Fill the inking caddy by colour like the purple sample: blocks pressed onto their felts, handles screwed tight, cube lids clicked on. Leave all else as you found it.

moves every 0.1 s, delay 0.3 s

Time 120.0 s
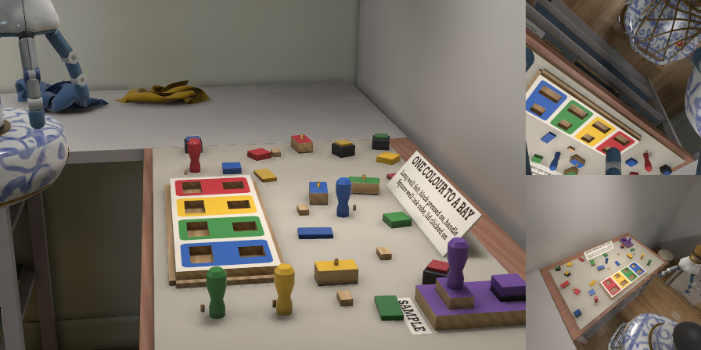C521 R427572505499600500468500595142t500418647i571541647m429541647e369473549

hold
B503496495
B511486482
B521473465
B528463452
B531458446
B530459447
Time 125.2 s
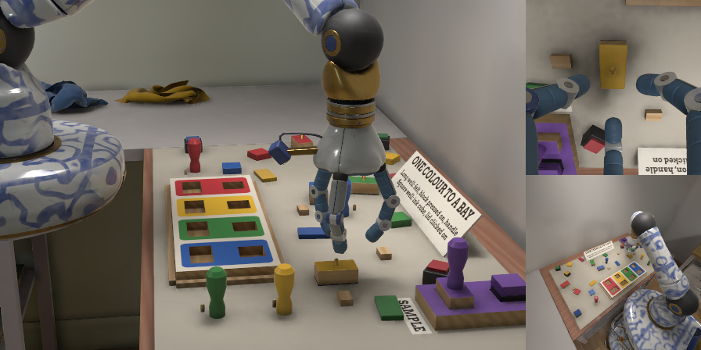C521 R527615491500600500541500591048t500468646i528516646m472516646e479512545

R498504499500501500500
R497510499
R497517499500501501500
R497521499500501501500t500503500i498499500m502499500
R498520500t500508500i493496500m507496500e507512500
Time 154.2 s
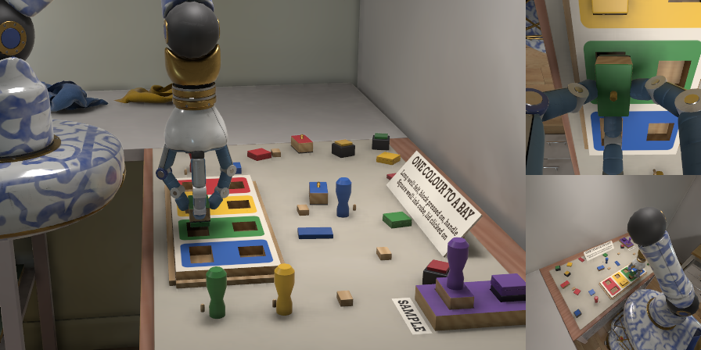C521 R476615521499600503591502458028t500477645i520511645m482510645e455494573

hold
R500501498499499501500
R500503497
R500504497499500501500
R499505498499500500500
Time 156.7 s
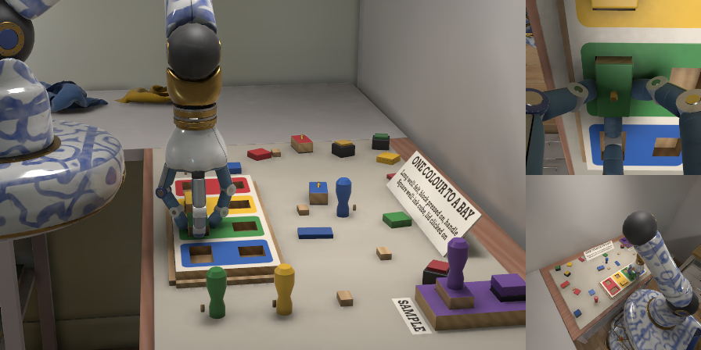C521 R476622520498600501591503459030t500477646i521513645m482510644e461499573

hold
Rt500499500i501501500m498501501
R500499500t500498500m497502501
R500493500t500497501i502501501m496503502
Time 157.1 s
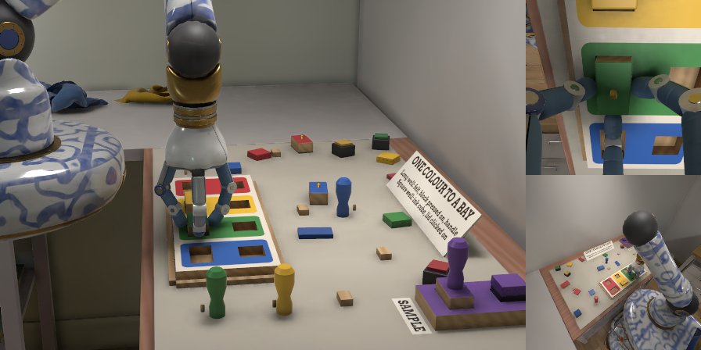C521 R476621520498600501591503458035t500474646i523513646m480511644e460498573

R502487502
R511485511500501500500m497502501
R522486522500502500500t500497500i503502500m496502500
R531489530500503501500
R535492534500504501500e493513526
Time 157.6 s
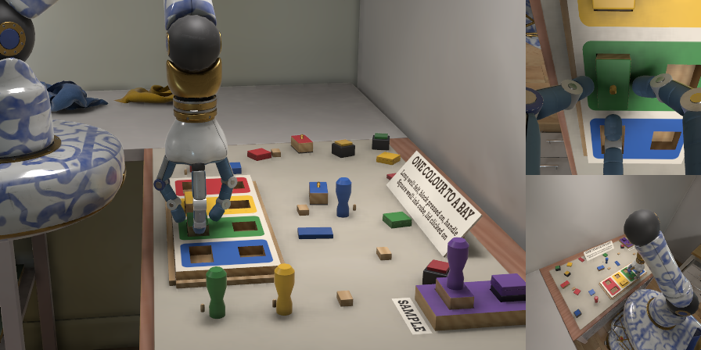C521 R476618521498600501591502458041t500471646i525514646m476514646e458497573

R538495536500504500500e496516525
R538497537500503499500e499516521
R539498537500503499500
R539500536500504499500
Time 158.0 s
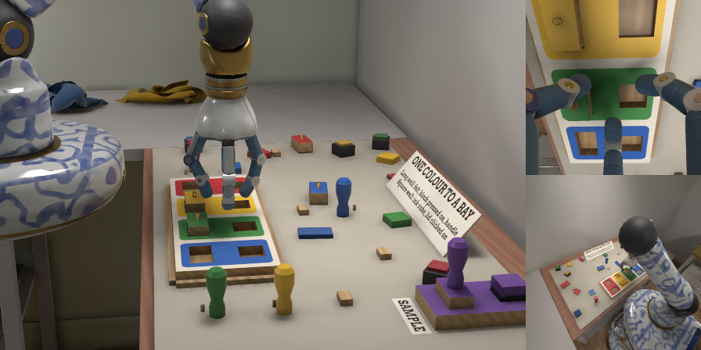C521 R489614532497600501589503454047t500468647i527516646m473516646e454499583

R538502536500504500500
R538503536501504500500e508521511
R535504533501503499500e509521509
R530506528501502499500
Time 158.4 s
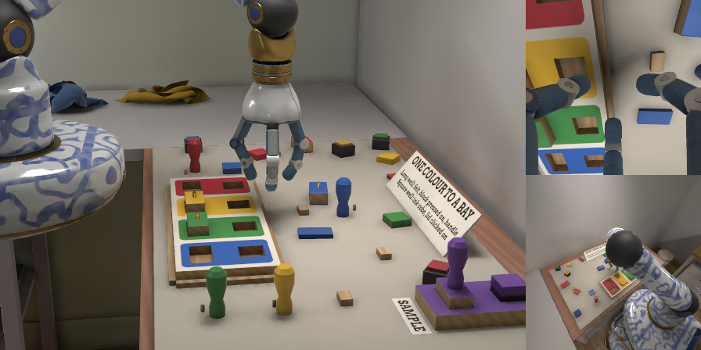C521 R506613547497600500586502450048t500468647i528516646m472516646e454506591

R520508519501502499500
R512508510
R505505504
hold
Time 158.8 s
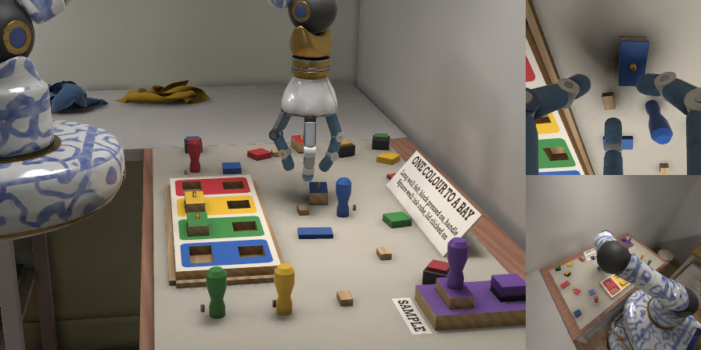C521 R520615560497600500584503446048t500468647i528516646m472516646e458515595

hold
hold
hold
R501503498
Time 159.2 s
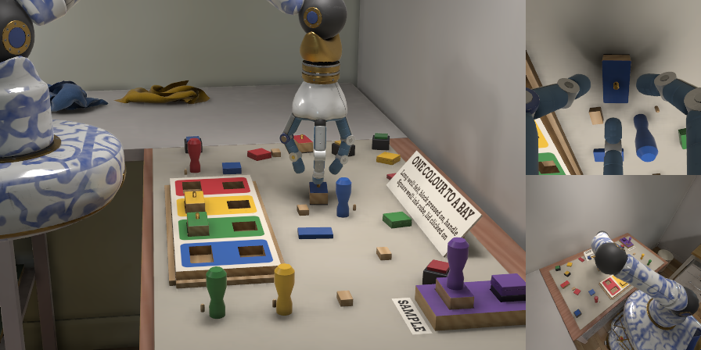C521 R524618563497600501583503445048t500468647i528516646m472516646e459518595

R501507497499500500500
R501512497
R501515497499501499500t500503500i498499500m502499500
R501514498t500508500i493496500m507496500
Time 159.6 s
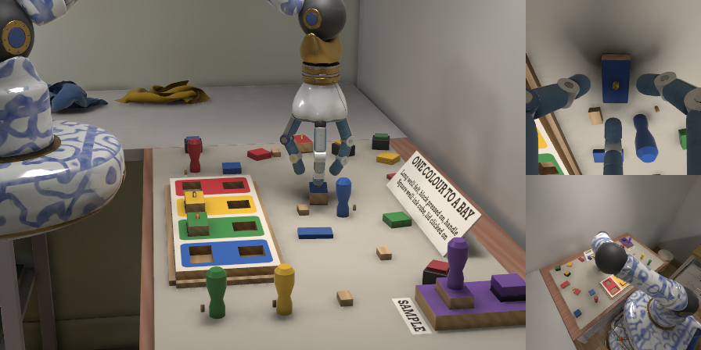C521 R524619563498600501583502445048t500468647i528516646m472516646e460518595

R500511499t500512500i490494500m510495500
R500506500t500512500i490494500m510495500
Rt500500499i498499500m502499500
Rt500507496i491494495m509495495
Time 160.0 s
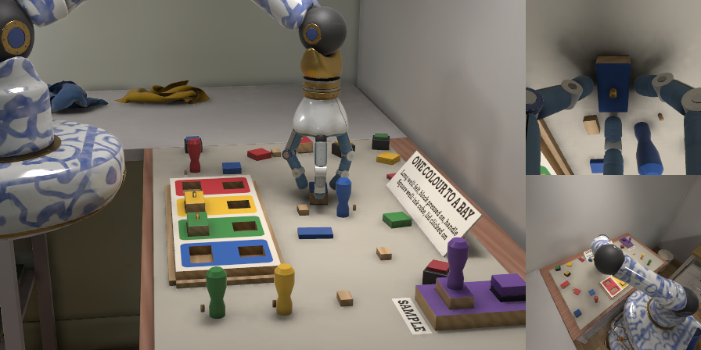C521 R524624561498600499583501444039t500473647i524514646m476514646e462521595

Rt500515492i481488488m518489489
Rt500521490i475485484m524486485
hold
Ri477486486m522488487
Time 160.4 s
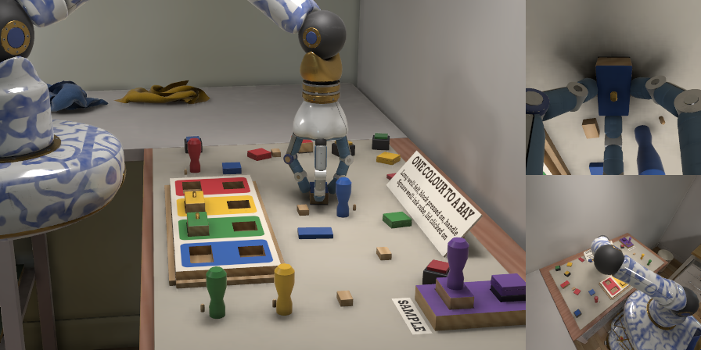C521 R524625561498600499583501444031t500477646i521512646m480512646e462521595

hold
R500499500
R500494500e498500502
R500486500500499500500
R499474498500498500500
R499464495500494500500
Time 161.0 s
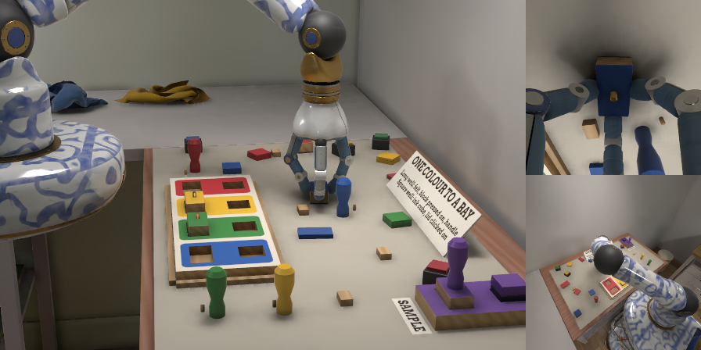C521 R524625562498600499583501444029t500478646i520512645m481511645e462521595

R499458488500485500500e492475489
R499457480500474500500i478484486e494473484
R499468472500464501500e500475478
R500482468500457501500e505480474
